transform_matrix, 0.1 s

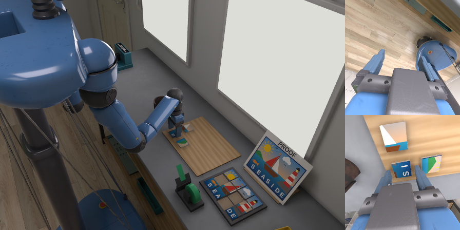R 493 -36 35, 0 0 -100, -7 -100 0, 64. L 173 561 -4, 0 1 -100, 26 -97 -1, 94. Base. Camera -151 -965 1092, 43 63 -64, 83 -56 1
right matrix: 0.997 -0.074 0.000 0.493 -0.074 -0.997 -0.004 -0.036 0.000 0.004 -1.000 0.035; gripper: 0.064
left matrix: 0.966 0.257 0.001 0.173 0.257 -0.966 0.006 0.561 0.002 -0.005 -1.000 -0.004; gripper: 0.094
base: 0.000 0.000 0.000

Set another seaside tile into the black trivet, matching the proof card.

right matrix: 0.997 -0.074 0.000 0.493 -0.074 -0.997 -0.004 -0.036 0.000 0.004 -1.000 0.031
left matrix: 0.966 0.257 0.001 0.173 0.257 -0.966 0.006 0.561 0.003 -0.005 -1.000 -0.004
